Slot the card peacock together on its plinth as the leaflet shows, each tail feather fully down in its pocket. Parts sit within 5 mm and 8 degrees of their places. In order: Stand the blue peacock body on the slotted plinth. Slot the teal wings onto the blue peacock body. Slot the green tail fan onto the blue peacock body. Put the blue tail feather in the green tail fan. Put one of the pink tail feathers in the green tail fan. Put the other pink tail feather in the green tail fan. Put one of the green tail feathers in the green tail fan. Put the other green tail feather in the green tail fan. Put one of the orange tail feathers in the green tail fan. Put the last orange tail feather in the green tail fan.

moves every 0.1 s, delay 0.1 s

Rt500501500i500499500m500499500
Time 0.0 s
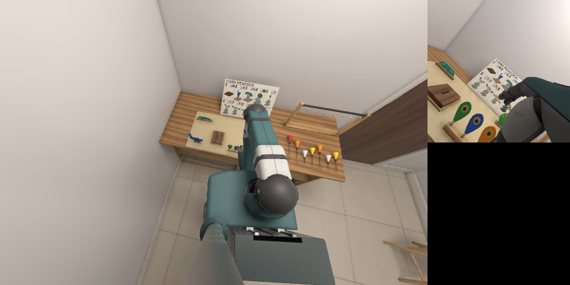C565 R542726331498588547506453588096t515488623i521606624m504606625e546630344 E503565

R509499504499504500500t500512501i500488501m500488500
R524498510497510500500t500512501i500486501
R538497515496515501500t500514501i500487500m500488500
R547496518495517501500t500512500i500488500m500488500
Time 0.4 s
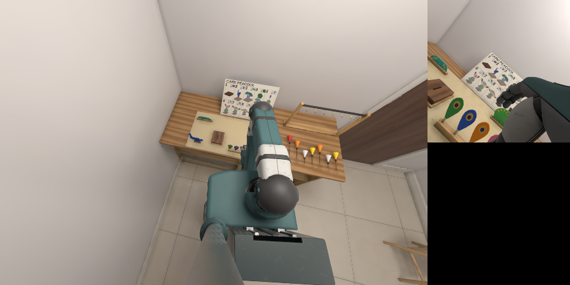C565 R549725334502589545515455588080t515499624i521593625m504595625e552627344 E503565

R552495518495518501500t500512500i500488500m500488500
R555493514495518501500t500512500i500488500m500488500
R556492508495518502500t500511500i500488500m500488500
R556491503495517502500t500510500i500489500m500488500
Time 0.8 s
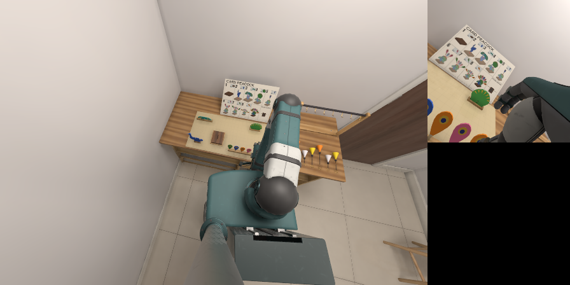C565 R570723340510592537538462584051t515514625i521578625m504581625e573613341 E503565

R556490498495517502500t500509500i500495500m500490500
R556489495496516502500t500503500i500496500m500495500
R556488490496516502500t500503500m500497500
R554487485496516502500i500498500
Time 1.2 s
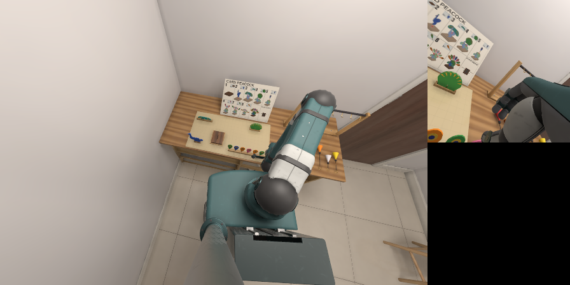C565 R593719339514595528559469574032t515522625i521570625m504570625e591599331 E503565

R553486480496516503500t501510498i500493499m500496499
R551485476497516503500t500504499i500497499m500498499
R549485473497516503500t499500500i500501500m500501500
R547485470497515503500t499497501m500502501
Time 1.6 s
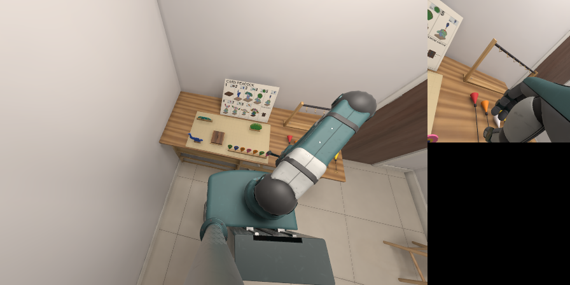C565 R615713330515597520576476560022t516528623i521565625m504567625e603586317 E503565

R545484467497515503500
R541483463497515504500
R538482459497515504500
R536482457498515503500
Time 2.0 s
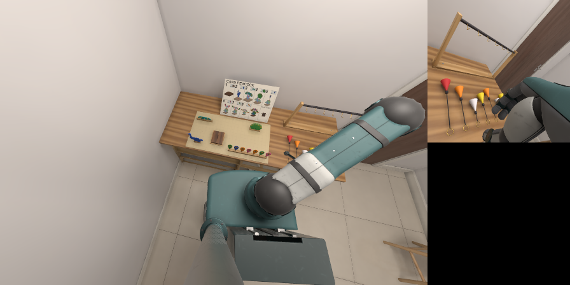C565 R632707316513598513589482542028t515525624i521568625m504569626e610574300 E503565

R533482455498515503500
R530481454498514504500
R526481452498514504500
R522480449498514504500
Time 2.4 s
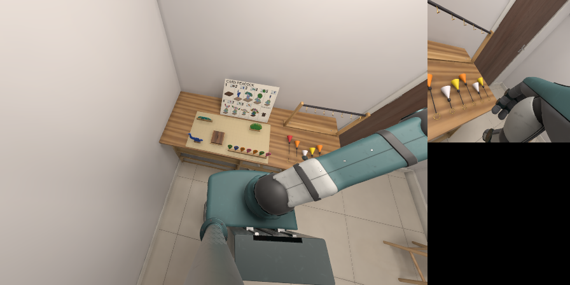C565 R645699297510599509597488523028t515525624i521568625m504569626e611563284 E503565

R518480448499514504500
R516480447499514504500
R514481450499513504500
R513482454499512504500
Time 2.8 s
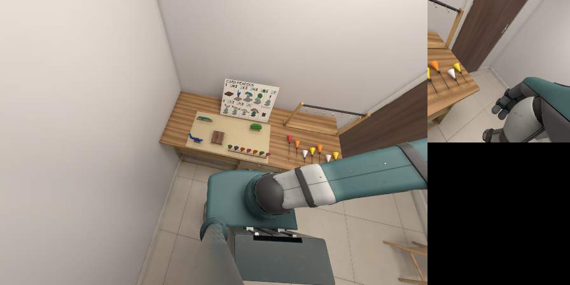C565 R652691276505600506600495503028t515525624i521568625m504569626e608554269 E503565

R509488467499508503500
R504495484
R501499495
hold
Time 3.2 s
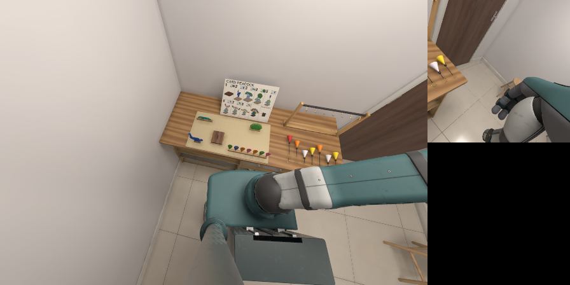C565 R655687266502600506600498493028t515525624i521568625m504569626e604549261 E503565

hold
hold
hold
B500500504
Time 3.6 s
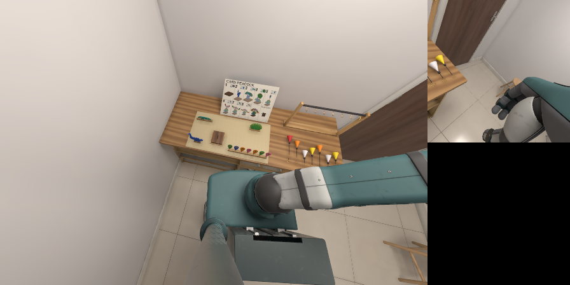C565 R655687265502600505600498493028t515525624i521568625m504569626e604549261 E503565

B500500511
B500500519
B500500527
B500500534
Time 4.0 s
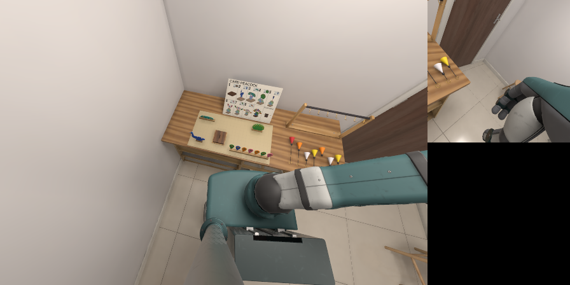C565 R655687265502600505600498493028t515525624i521568625m504569626e604549260 E503565

R500500501 B500500541
B500500547
B500500553
B500500559
